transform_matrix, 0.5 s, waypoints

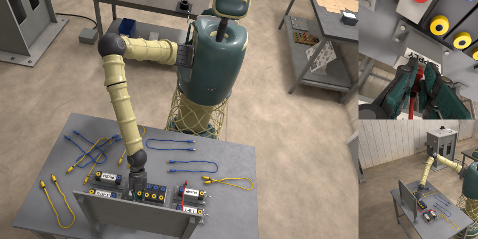R 888 -320 107, 56 12 -82, -19 98 1, 13. Base. Camera 1301 -244 1299, -61 5 -79, -6 99 11
matrix: -0.809 -0.187 0.557 0.888 -0.148 0.982 0.115 -0.320 -0.569 0.011 -0.822 0.107; gripper: 0.013
base: 0.000 0.000 0.000

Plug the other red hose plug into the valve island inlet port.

matrix: -0.809 -0.187 0.557 0.883 -0.148 0.982 0.116 -0.320 -0.569 0.011 -0.822 0.114; gripper: 0.025
